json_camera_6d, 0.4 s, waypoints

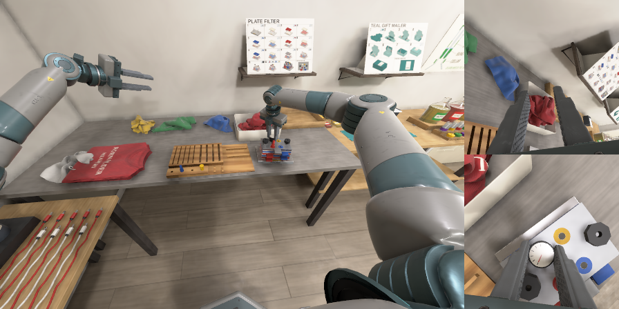R 227 -100 871, 19 60 77, 69 48 -54, 34. L -355 -304 656, 52 -24 82, 44 -75 -50, 34. Base. Head -18 41. Camera 616, 0 -75 -66
{"right": {"position": [0.227, -0.100, 0.871], "rotation": [0.700, -0.635, 0.327, 0.690, 0.481, -0.541], "gripper": 0.034}, "left": {"position": [-0.355, -0.304, 0.656], "rotation": [-0.733, -0.618, 0.284, 0.436, -0.747, -0.501], "gripper": 0.034}, "base": [0.000, 0.000, 0.000], "head": [-0.319, 0.712]}

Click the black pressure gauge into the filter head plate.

{"right": {"position": [0.227, -0.103, 0.868], "rotation": [0.698, -0.635, 0.331, 0.691, 0.474, -0.545], "gripper": 0.025}, "left": {"position": [-0.355, -0.305, 0.656], "rotation": [-0.733, -0.619, 0.281, 0.437, -0.746, -0.503], "gripper": 0.034}, "base": [0.000, 0.000, 0.001], "head": [-0.319, 0.712]}
